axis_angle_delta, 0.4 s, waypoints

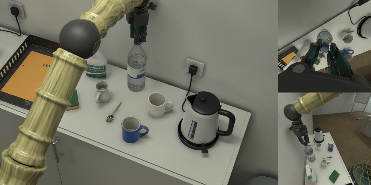R 933 -172 323, -1 0 -100, -63 -77 0, 27. Camera -217 -790 1553, 56 29 -77, 49 -87 3

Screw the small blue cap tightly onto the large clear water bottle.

position: 0.0 0.0 -0.5; gripper: 0.0
